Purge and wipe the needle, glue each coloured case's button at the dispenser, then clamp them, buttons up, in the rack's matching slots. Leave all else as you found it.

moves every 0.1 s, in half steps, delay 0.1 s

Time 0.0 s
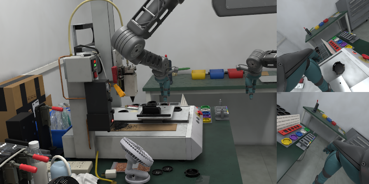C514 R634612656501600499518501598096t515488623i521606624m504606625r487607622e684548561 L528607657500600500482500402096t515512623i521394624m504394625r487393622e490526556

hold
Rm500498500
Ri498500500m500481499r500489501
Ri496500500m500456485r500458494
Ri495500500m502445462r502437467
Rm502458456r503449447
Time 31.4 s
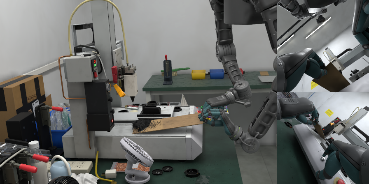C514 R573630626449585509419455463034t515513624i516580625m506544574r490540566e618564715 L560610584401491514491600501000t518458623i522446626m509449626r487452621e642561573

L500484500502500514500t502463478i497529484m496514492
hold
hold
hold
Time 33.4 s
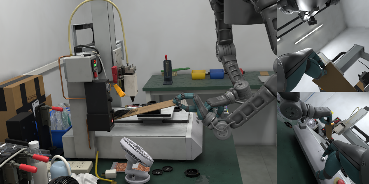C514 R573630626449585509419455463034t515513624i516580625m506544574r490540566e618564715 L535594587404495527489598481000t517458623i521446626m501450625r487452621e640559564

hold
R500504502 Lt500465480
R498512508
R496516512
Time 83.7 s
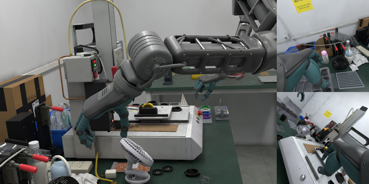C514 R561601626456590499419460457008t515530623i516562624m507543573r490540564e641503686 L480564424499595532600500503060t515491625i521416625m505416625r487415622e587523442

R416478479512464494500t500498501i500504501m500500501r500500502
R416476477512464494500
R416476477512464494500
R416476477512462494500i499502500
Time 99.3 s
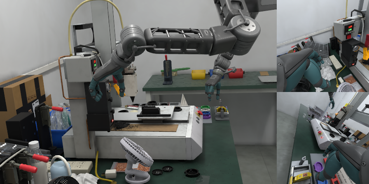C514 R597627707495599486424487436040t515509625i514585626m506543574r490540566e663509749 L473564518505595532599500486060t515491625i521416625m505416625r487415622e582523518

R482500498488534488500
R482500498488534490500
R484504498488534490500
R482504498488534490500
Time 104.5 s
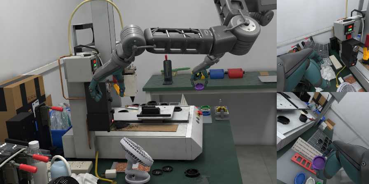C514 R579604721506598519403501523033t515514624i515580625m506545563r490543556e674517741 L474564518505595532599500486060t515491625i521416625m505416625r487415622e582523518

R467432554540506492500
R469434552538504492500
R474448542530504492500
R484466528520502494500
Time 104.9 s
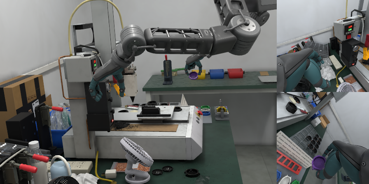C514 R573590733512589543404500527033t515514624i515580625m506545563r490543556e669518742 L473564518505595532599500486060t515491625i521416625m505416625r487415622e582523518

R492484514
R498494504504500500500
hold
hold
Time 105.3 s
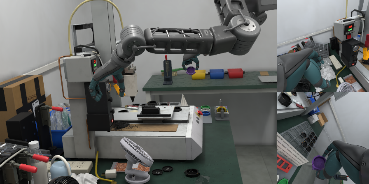C514 R571587736514586549404500528033t515514624i515580625m506545563r490543556e668518743 L474564518505595532599500486060t515491625i521416625m505416625r487415622e582523518

hold
hold
B499503501
B495511504
B489522509
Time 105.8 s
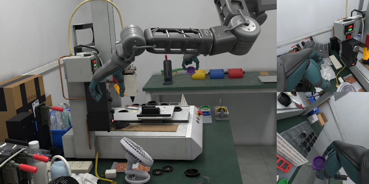C514 R571587736514586549404500528033t515514624i515580625m506545563r490543556e667518741 L474564518505595532599500486060t515491625i521416625m505416625r487415622e582523516

B484533514
B480543518
B477552521
B475558523
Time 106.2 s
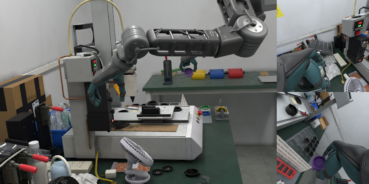C514 R563587718512586550403500524033t515514624i515580625m506545563r490543556e658518725 L475564496503595532600500491060t515491625i521416625m505416625r487415622e583523497

B474562524
B474563525
B476562525
B479558524
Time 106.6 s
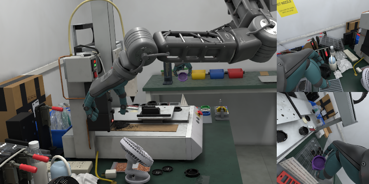C514 R551587686509586550401500517033t515514624i515580625m506545563r490543556e644518701 L478564459501595532600500498060t515491625i521416625m505416625r487415622e586523467

R498500502 B482552521
B486544517
B490534513
B493523509
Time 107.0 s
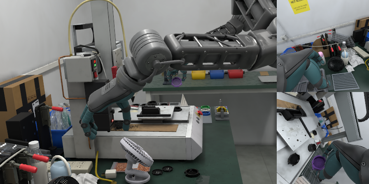C514 R541587661506586551401500511033t515514624i515580625m506545563r490543556e634518682 L482563430499595532600500503060t515491625i521416625m505416625r487415622e588523446

hold
hold
hold
hold
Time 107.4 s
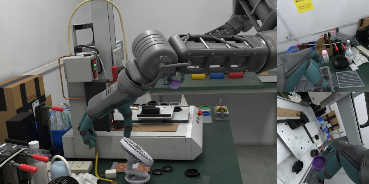C514 R539587657505586551401500510033t515514624i515580625m506545563r490543556e633518680 L482564425499595533600500504060t515491625i521416625m505416625r487415622e589523444

hold
hold
hold
R490504474508502500500
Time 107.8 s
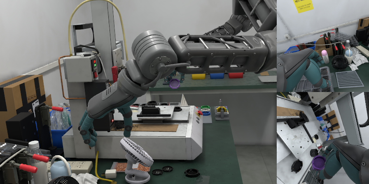C514 R539587657505586551401500510033t515514624i515580625m506545563r490543556e633518680 L482564425499595532600500504060t515491625i521416625m505416625r487415622e589523444

R477508444518502498500
R465514414528504496500
R459514404534504496500
R457516396536504496500e405568401
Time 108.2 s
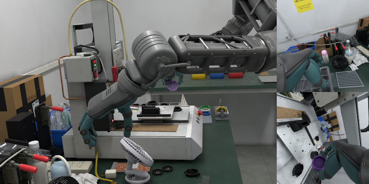C514 R534589645508578562401500512033t515514624i515580625m506545563r490543556e620531668 L482564425499595532600500504060t515491625i521416625m505416625r487415622e589523444

R457516396536504496500e403554395
R457516396534504496500e407542387
R457516398534504496500e413532383
R459522412532504496500e423518385
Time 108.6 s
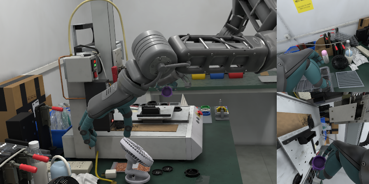C514 R525591625512560579401501515033t515514624i515580625m506545563r490543556e601541645 L482564425499595532600500504060t515491625i521416625m505416625r487415622e589523444

R461526432528504496500
R470524464520502498500
R480522488510500498500
R492514502504500500500
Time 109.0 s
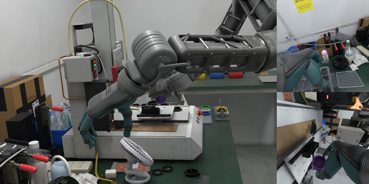C514 R518595613516544588402500518033t515514624i515580625m506545563r490543556e592541629 L482563424499595532600500504060t515491625i521416625m505416625r487415622e589523444

hold
hold
hold
hold
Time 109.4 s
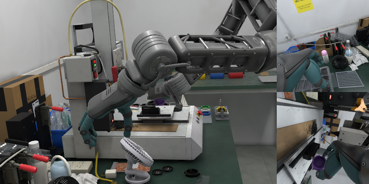C514 R518596614516544589402500518033t515514624i515580625m506545563r490543556e591541629 L482564425499595532600500504060t515491625i521416625m505416625r487415622e589523444

hold
hold
R500504500
R498510502
R498512502
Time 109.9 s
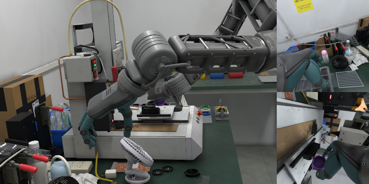C514 R518597614516544589402500517033t515514624i515580625m506545563r490543556e591541629 L482564425499595532600500504060t515491625i521416625m505416625r487415622e589523444

R500510500
R500506496
R498504492
R496502490
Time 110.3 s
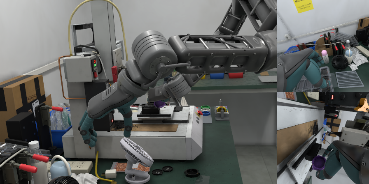C514 R517599613516544589402500518033t515514624i515580625m506545563r490543556e591542627 L482564425499595532600500504060t515491625i521416625m505416625r487415622e589523444

R494500492
R490500498
R488500502
R488500502
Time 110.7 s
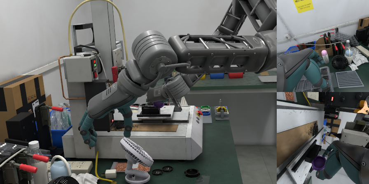C514 R516599613516544589402500518033t515514624i515580625m506545563r490543556e590541626 L482564425499595532600500504060t515491625i521416625m505416625r487415622e589523444

R488500502
R488500502
R488500502
R488500502
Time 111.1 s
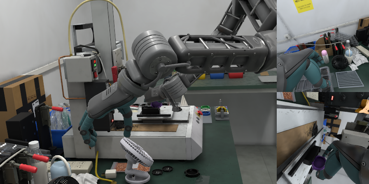C514 R513599613516544589402500518033t515514624i515580625m506545563r490543556e589541625 L482564425499595532600500504060t515491625i521416625m505416625r487415622e589523444

R486500502
R486500504
R488502504
R490504504
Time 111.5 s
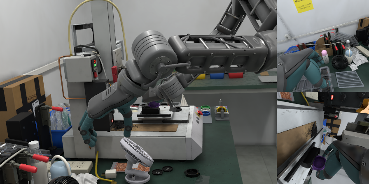C514 R511599614516544589402500518033t515514624i515580625m506545563r490543556e587540624 L482564425499595532600500504060t515491625i521416625m505416625r487415622e589523444

R490504502
R488504502
R488504502
R490504504
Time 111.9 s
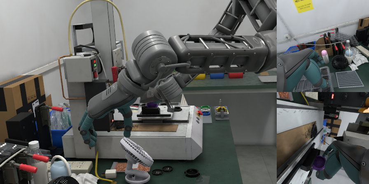C514 R508600614516544589402500518033t515514624i515580625m506545563r490543556e586539622 L482564425499595532600500504060t515491625i521416625m505416625r487415622e589523444

R492506504
R492508504
R494510502
R496510500
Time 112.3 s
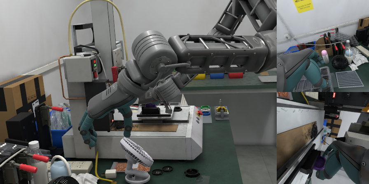C514 R507602615516544589402500518034t515514624i515580625m506545563r490543556e585539621 L482564425499595532600500504060t515491625i521416625m505416625r487415622e589523444

R500512500
R500512498
R502510500
hold
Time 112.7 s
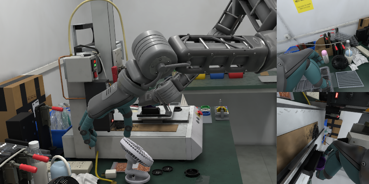C514 R507604615516544589402500518034t515514624i515580625m506545563r490543556e585539620 L482564425499595532600500504060t515491625i521416625m505416625r487415622e589523444

R500498500
hold
hold
hold
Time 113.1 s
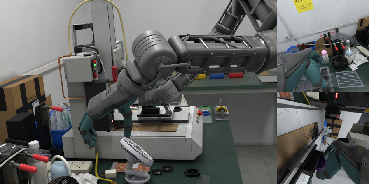C514 R507604615516544589402500518034t515514624i515580625m506545563r490543556e585539620 L482564425499595532600500504060t515491625i521416625m505416625r487415622e589523444

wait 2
R500500502t500506500i500494500
Rt500501500i500499500
Rt500498500i500502500
Rt500496500i500504500
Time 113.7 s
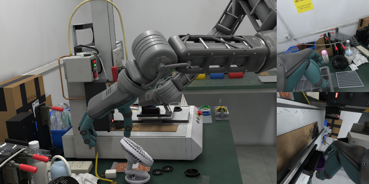C514 R507604615516544588402500517036t515512624i515581626m506545563r490543556e585539620 L482564425499595532600500504060t515491625i521416625m505416625r487415622e589523444

Rt500495500i500506500m500499503r500499502
Rm500500506r500499505
Rt500498500m500498507r500497506
Ri500501500m500500506r500498506
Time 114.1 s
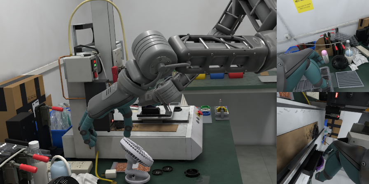C514 R507604615516544589402500518042t515508624i515586626m506544569r490541560e585539620 L482564425499595532600500504060t515491625i521416625m505416625r487415622e589523444

R502496498i500499500m500500505r500499505
R506490496
R518482494m500500502r500501502
R534476490m500500501
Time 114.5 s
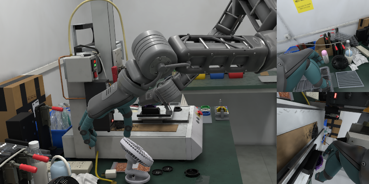C514 R508602614516544588402500517042t515507624i515586626m506544573r490540565e586539622 L482564425499595532600500504060t515491625i521416625m505416625r487415622e589523444

R550476491496500502500r500500501
R560482495492498506500
R564490505484498510500
R566498511476496516500
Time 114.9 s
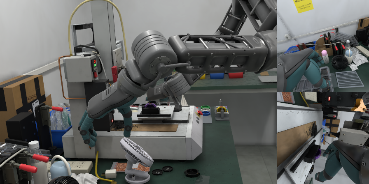C514 R519598613512550586401497516042t515507624i515586626m506544574r490540566e595543631 L482564425499595533600500504060t515491625i521416625m505416625r487415622e589523444

R566504515472494520500
R566508515470494522500e573500571
R566510515470494522500e573492569
R566510517470494522500e575488567
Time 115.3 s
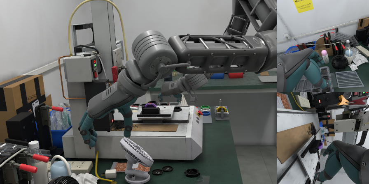C514 R532600615500568574402484514042t515507624i515586626m506544574r490540566e611543645 L482564425499595533600500504060t515491625i521416625m505416625r487415622e589523444

R572514519470494520500e579482565
R574518521470494520500e577476563
R576524523470494520500
R578532525472494520500
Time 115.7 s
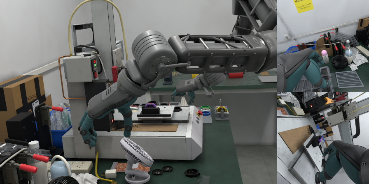C514 R547604619485581557405473514042t515507624i515586626m506544574r490540566e627538658 L482564425499595533600500504060t515491625i521416625m505416625r487415622e589523444

R584538527472494520500
R590546531472494520500
R594552533474494518500
R594554535474494518500e548462531
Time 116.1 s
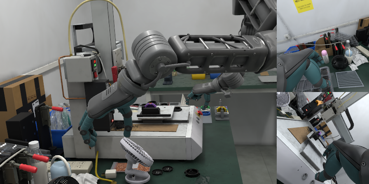C514 R565613624471587540409462516042t515507624i515585626m506544574r490540566e641531667 L482564425499595533600500504060t515491625i521416625m505416625r487415622e589523444

R586554533474494518500e536470524
R572556535472494518500e526480514
R546558532472494518500e512494502
R512560530472496520500e492510492
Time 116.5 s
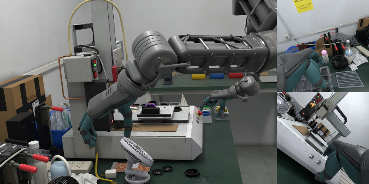C514 R579624630458588522414454520042t515507624i515585626m506544574r490540566e647526670 L482564425499595532600500504060t515491625i521416625m505416625r487415622e589523444

R488552524476496516500
R482538516482496512500
R488522510490498506500
R494510504
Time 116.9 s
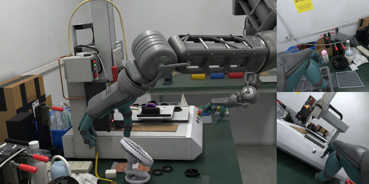C514 R577633634449586510418448524042t515507624i515585626m506544574r490540566e644529668 L482564425499595532600500504060t515491625i521416625m505416625r487415622e589523444

hold
R500500500
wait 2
R498502500
R494504500498500502500
R490506500
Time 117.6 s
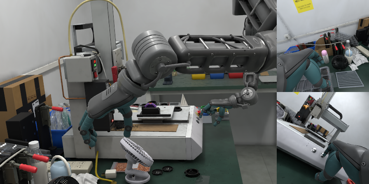C514 R576633634449586510418448524042t515507624i515585626m506544574r490540566e643530667 L482564425499595532600500504060t515491625i521416625m505416625r487415622e589523444

R490506500
R492506500
R492508500i500501500
R492508502
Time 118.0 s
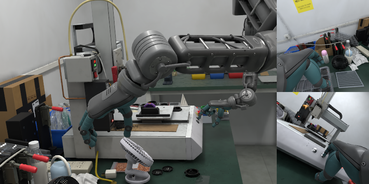C514 R575634634448585509418448524042t515507624i514585625m506544574r490540566e642531666 L482564425499595532600500504060t515491625i521416625m505416625r487415622e589523444

R500500500i501501500
hold
hold
hold
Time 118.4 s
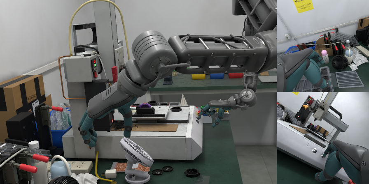C514 R575634634448585509418447524042t515507624i515585625m506544574r490540566e642531666 L482564425499595533600500504060t515491625i521416625m505416625r487415622e589523444

hold
hold
R510490498
R520478496i500501500
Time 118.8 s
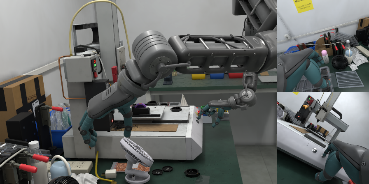C514 R575634634448585509418448524042t515507624i515585625m506544574r490540566e643530667 L482564425499595532600500504060t515491625i521416625m505416625r487415622e589523444

R526456496
R526444498
R516456498
hold
